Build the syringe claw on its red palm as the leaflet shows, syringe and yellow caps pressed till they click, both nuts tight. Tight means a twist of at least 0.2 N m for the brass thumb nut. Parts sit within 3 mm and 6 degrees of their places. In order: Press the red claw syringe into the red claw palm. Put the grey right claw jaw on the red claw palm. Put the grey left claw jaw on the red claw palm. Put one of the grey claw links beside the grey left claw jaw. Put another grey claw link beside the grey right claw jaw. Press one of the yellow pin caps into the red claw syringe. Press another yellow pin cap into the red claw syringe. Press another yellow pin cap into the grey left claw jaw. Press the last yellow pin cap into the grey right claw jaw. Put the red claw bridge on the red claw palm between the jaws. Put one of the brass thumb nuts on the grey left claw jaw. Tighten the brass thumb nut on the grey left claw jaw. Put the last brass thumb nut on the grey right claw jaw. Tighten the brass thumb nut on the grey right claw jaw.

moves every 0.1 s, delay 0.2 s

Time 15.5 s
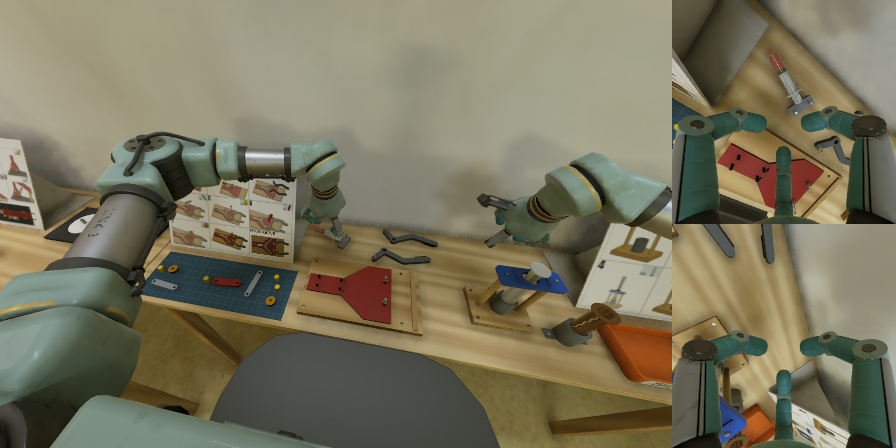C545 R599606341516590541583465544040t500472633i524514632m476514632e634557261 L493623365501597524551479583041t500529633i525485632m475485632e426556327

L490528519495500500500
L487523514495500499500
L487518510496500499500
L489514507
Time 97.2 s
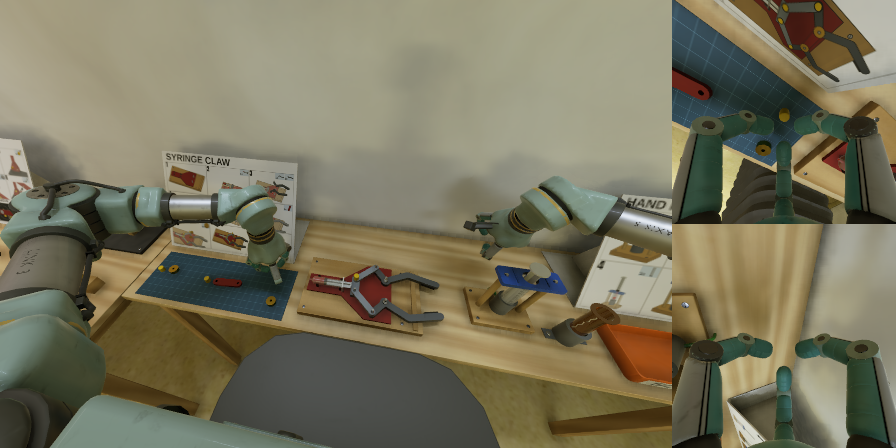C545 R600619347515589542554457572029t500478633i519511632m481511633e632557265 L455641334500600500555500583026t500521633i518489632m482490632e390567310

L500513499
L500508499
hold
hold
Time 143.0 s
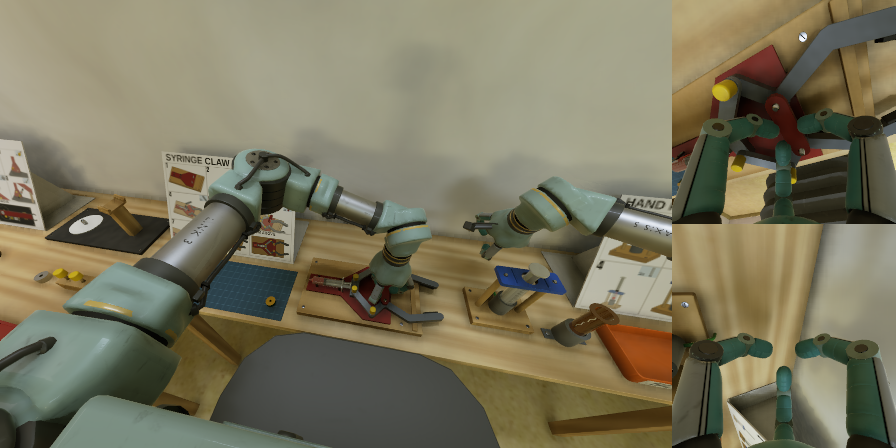C545 R600620347515589542554457572029t500478633i519511632m481511633e631557265 L527641321494600500599506490022t500524632i511492632m484490632e464561327

Lt500502500i502499500m498499500
Lt500503500i504498500m497498500
Lt500504500i504498500m495497500
Li510496500
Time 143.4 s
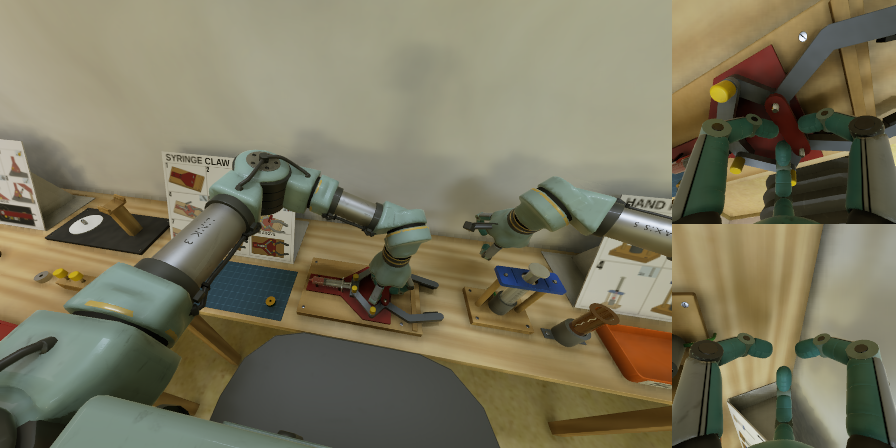C545 R600620347515589542554457572029t500478633i519511632m481511633e632557265 L527641321494600500599506490025t500526633i512491633m483489632e464561327

Lt500499500m497499501
L499496499t500497500m498500501
L499483499
L499470499
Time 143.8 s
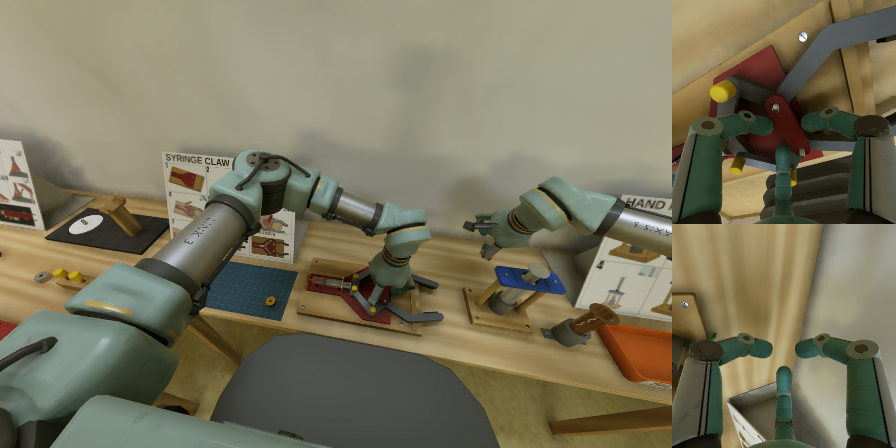C545 R600620347515589542554457572029t500478633i519511632m481511633e631557265 L527641321494600500599506490036t500528633i521488633m479487632e464561327

L499464499
L498467499
L499476499
L499485499
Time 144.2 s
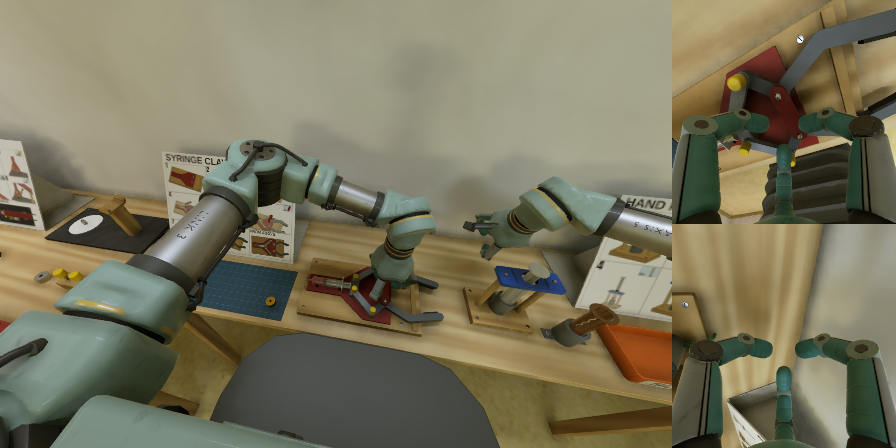C545 R600620347515589542554457572029t500478633i519511632m481511633e631557265 L527631320494600500599506490036t500526633i523487633m478487633e463553328

hold
hold
hold
hold
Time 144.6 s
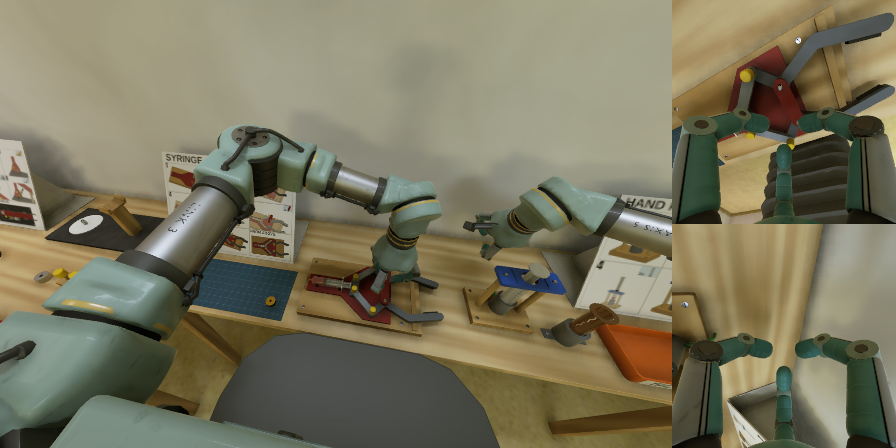C545 R600620347515589542554457572029t500478633i519511632m481511633e631557265 L527626320494600500599506490036t500526633i523487633m478487633e463550327

Lt500506506i506497506m494496506
Lt500521513i520488514m479488514
Lt500541515i533481515m467481515
Lt500542508i538478508m462478508
Lt500535501
Li518490498m482489498
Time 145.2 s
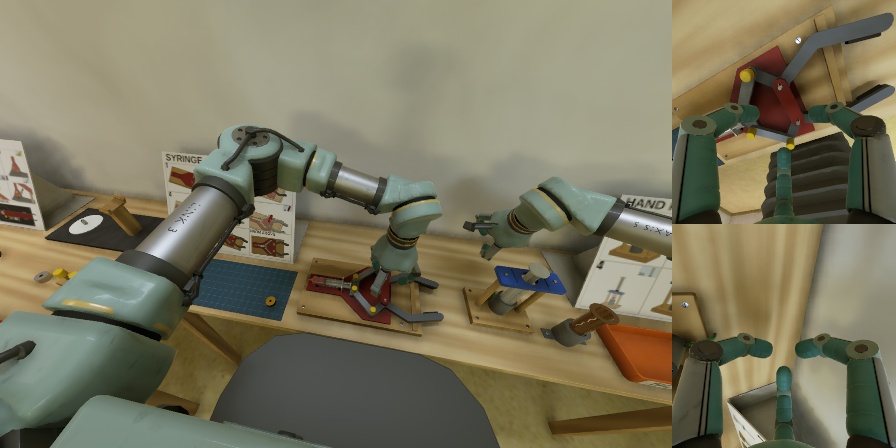C545 R600620347515589542554457572029t500478633i519511632m481511633e632557265 L527626321494600500599506490093t500556648i547473648m454473648e463550327

hold
hold
L492499499501494499500t500495500i497502500m503502500
L486499499503488498500t500486500i490506500m510506500
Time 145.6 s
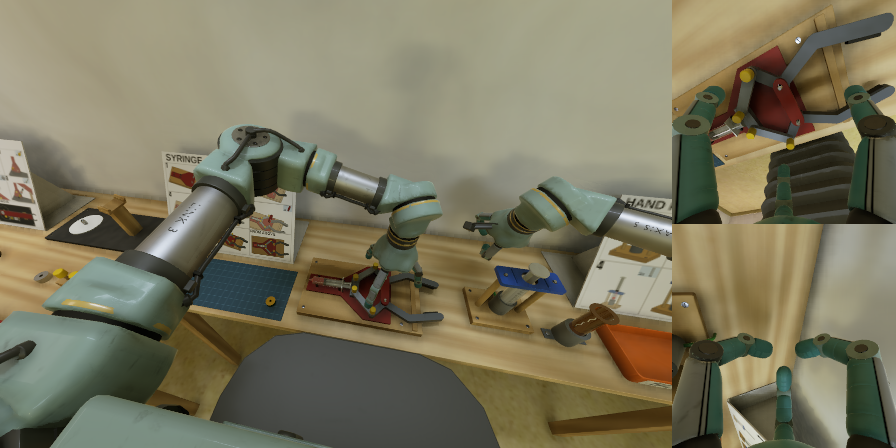C545 R600620347515589542554457572029t500478633i519511632m481511633e631557265 L527626320494600500599506490142t500581647i570459647m430459647e463550327

L480499498504483497500
L478499497504481497500t500491499i491505499m509505499
L477500497504479497500t500495499i491505499m509505499
L477500498504479497500t500496500i491505500m509506500
